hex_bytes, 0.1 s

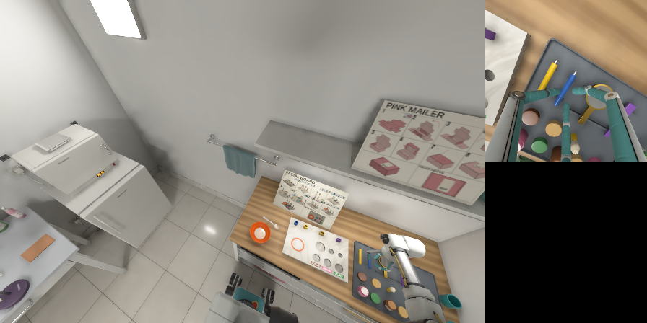R 775 1122 208, 0 100 -1, 90 0 -44, 30, tips 0 -21 200, 18 11 200, -19 11 200. Base. Camera 1163, -1 74 67, 100 1 0

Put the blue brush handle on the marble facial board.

800800800800800800D41800800800800800800800800800800800800
